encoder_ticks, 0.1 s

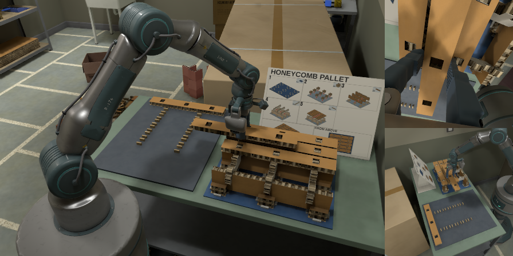R joints 46 36 95 2 48 -129, 445 -416 156, 3 0 -100, -99 15 -3, 52. Torso joints 186. Base. Camera -500 -481 872, 79 20 -58, 22 -98 -5
2568,2452,3128,2070,2595,585,52,186,0,0,2048

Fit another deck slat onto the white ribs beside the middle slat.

2625,2451,3128,2061,2598,538,46,186,0,0,2048
